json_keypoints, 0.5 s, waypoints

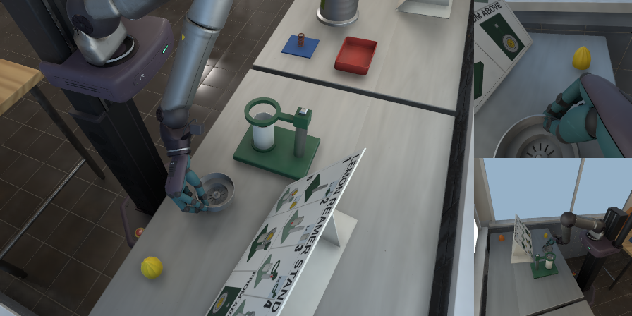R 389 -229 37, 61 -10 -79, -17 -98 0, 0, tips 14 40 124, 21 52 126, 5 52 124, -10 40 64, -21 39 58. Base. Camera 673 -529 760, -29 52 -81, 92 38 -9
{"arm": {"points": [315.9, -216.5, 131.2, 390.3, -219.1, 36.6, 386.8, -238.8, 36.5], "thumb": [13.9, 40.3, 124.3], "index": [20.8, 51.8, 126.1], "middle": [5.2, 51.5, 124.2], "ring": [-9.8, 40.4, 63.7], "little": [-20.8, 39.0, 57.5]}, "base": [0.0, 0.0, 0.000]}

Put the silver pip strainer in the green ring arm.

{"arm": {"points": [325.6, -193.7, 204.2, 399.8, -193.8, 109.3, 397.0, -213.6, 109.3], "thumb": [20.0, 76.9, 104.7], "index": [18.9, 34.8, 117.0], "middle": [4.5, 36.4, 115.4], "ring": [-9.6, 40.2, 58.0], "little": [-20.4, 39.1, 53.0]}, "base": [-0.1, -0.2, 0.000]}
